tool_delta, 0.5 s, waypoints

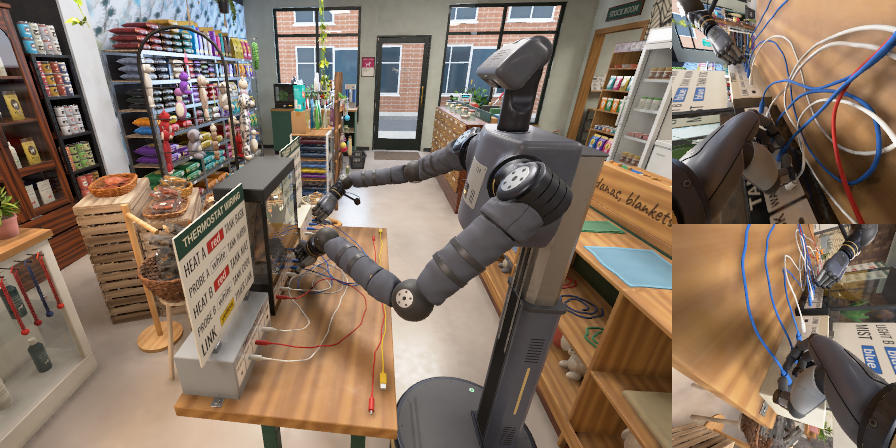R -89 604 1359, -66 75 7, -11 0 -99, 3, tips 18 34 106, 18 60 108, 6 44 74, -10 40 66, -21 39 59. L -133 603 965, -66 75 2, -12 -8 -99, 6, tips 18 -32 107, 18 -61 109, 6 -44 68, -10 -41 61, -21 -40 55. Base. Camera 1526, 0 41 91, 100 0 0

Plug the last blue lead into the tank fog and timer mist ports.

R499500500500500500497t502518490i504482489m500500498r500500497l500500497 L501501503501501501495t501484491i504517490m500500503r500500503l500500503 B500500501
